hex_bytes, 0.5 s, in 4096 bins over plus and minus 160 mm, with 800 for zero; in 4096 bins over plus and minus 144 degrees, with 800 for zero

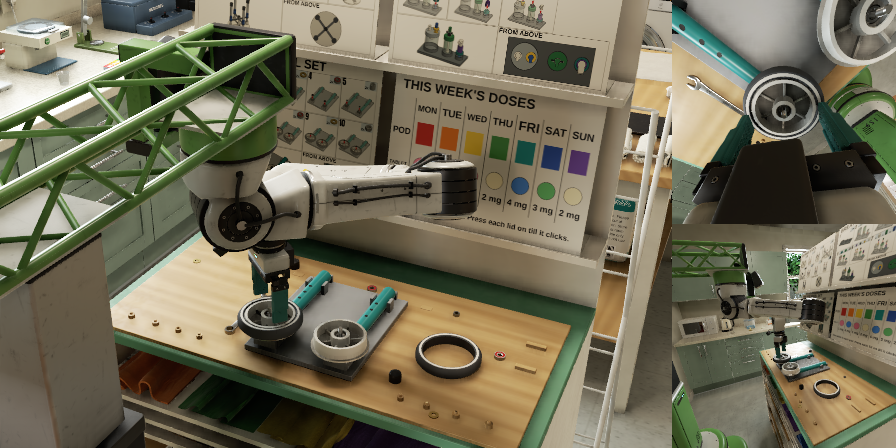R -118 947 1453, 0 100 0, 41 0 -91, 94. Base. Camera 1059, 0 47 88, 100 -1 0

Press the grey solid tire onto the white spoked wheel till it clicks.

8078038BE800800800000800800800
